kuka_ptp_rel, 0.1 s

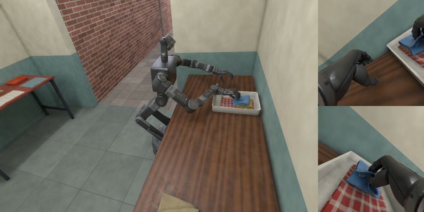R joints 57 12 -70 82 -21 -63 80, 654 10 64, 64 3 -76, 77 -1 64, 6, tips 15 36 124, 21 57 125, 4 57 126, -13 52 122, -28 54 109. L joints 47 53 -51 116 11 -58 64, 572 230 113, 50 -5 -87, -87 0 -50, 59, tips 15 -10 125, 21 -84 126, 4 -84 126, -13 -84 122, -27 -86 109. Torso joints 252. Base. Camera 499 -1392 986, -32 75 -58, 94 30 -13

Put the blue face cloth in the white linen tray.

R: PTP_REL {A1 0.05, A2 -0.02, A3 0.03, A4 -0.07, A5 0.05, A6 0.05, A7 -0.04}
R: GRIP(6.0)
R: SET_index({index_x 0.5, index_y 2.1, index_z 0.9})
R: SET_ring({ring_x 0.0, ring_y 2.6, ring_z 0.0})
L: GRIP(58.9)
